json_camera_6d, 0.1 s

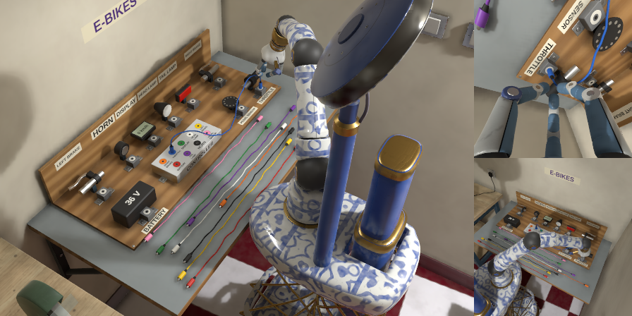R 105 -326 2066, -26 50 82, -88 -48 1, 13, tips 0 -15 145, 12 9 146, -10 8 145. Base. Camera 1387, -1 -69 -72
{"arm": {"position": [0.105, -0.326, 2.066], "rotation": [-0.400, 0.722, -0.565, -0.879, -0.476, 0.014], "gripper": 0.013, "thumb": [0.000, -0.015, 0.145], "index": [0.012, 0.009, 0.146], "middle": [-0.010, 0.008, 0.145]}, "base": [0.000, 0.000, 0.000]}

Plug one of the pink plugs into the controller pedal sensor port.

{"arm": {"position": [0.105, -0.334, 2.026], "rotation": [-0.149, 0.828, -0.541, -0.971, -0.225, -0.077], "gripper": 0.019, "thumb": [0.000, -0.017, 0.146], "index": [0.016, 0.009, 0.147], "middle": [-0.015, 0.009, 0.146]}, "base": [0.000, 0.000, 0.000]}
